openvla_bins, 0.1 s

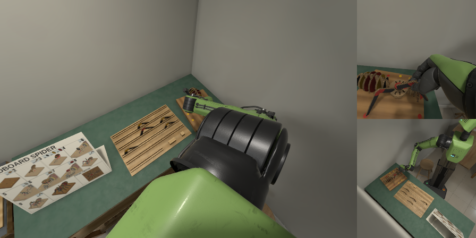R 150 -88 838, -1 13 99, 96 -28 5, 1, tips 15 39 125, 25 54 126, 7 56 125, -10 43 56. Base. Head -52 58. Camera 870, 0 -53 -85

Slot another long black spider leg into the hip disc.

130 131 134 128 132 141 0 128 128 128 128 128 128 128 128 128 128 128 128 128 128 128 128 128
